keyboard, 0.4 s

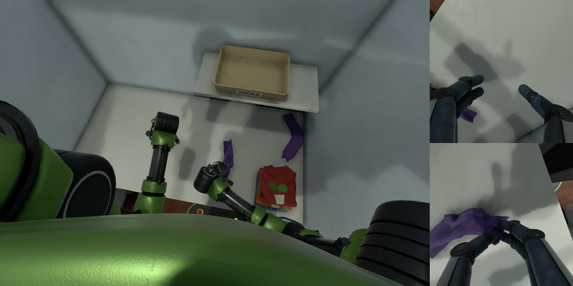R 10 906 207, 1 100 0, -59 1 -81, 0, tips 0 -8 145, 12 3 147, -12 3 146. L -204 795 377, 0 100 0, -52 0 85, 56, tips 0 37 146, 12 -36 147, -12 -36 147. Base. Camera 967, 0 92 40, 100 0 0

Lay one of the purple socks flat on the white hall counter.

R> a9 f16 s19 L> x1
